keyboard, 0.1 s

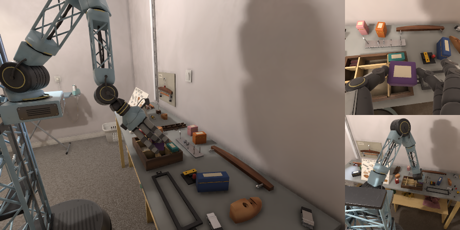R -82 314 695, 66 72 19, 28 -1 -96, 68, tips 0 -46 176, 30 103 172, 0 45 178, -30 103 172. Camera 463, 0 30 95, 100 2 0

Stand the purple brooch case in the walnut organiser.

> a7 f2 w1 q2 x15
